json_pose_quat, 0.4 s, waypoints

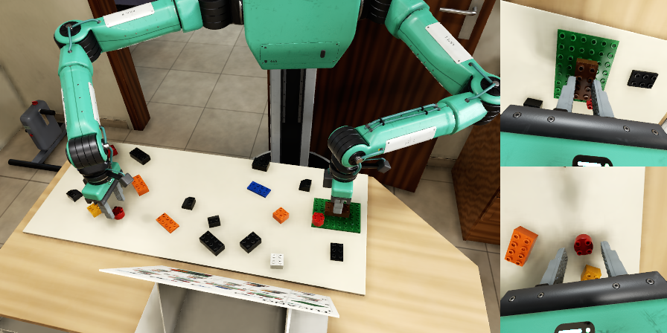R 567 -515 56, 1 1 -100, 98 -21 1, 52. L 572 84 63, 1 1 -100, 99 -16 1, 25. Base. Camera 1188 -89 877, -68 -5 -73, -3 100 -5
{"right": {"position": [0.567, -0.515, 0.056], "rotation": [0.000, 0.777, 0.629, 0.005], "gripper": 0.052}, "left": {"position": [0.572, 0.084, 0.063], "rotation": [0.001, 0.763, 0.647, 0.009], "gripper": 0.025}, "base": [0.000, 0.000, 0.000]}

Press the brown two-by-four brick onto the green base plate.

{"right": {"position": [0.566, -0.517, 0.044], "rotation": [-0.001, 0.783, 0.623, 0.005]}, "left": {"position": [0.571, 0.086, 0.052], "rotation": [-0.002, 0.763, 0.647, 0.003], "gripper": 0.000}}
